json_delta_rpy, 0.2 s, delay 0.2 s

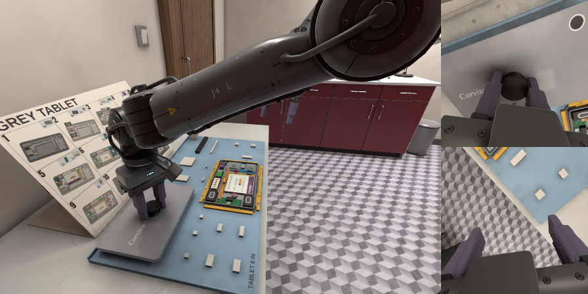R 111 -214 138, 17 21 -96, 77 -64 0, 94. L 445 166 48, 1 0 -100, -61 -79 0, 36. Base. Camera 254 511 395, 7 -88 -47, -100 -8 -1

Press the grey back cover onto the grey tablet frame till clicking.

{"left": {"position": {"x": -31.5, "y": -25.9, "z": 4.8}, "grip": 0.30}}
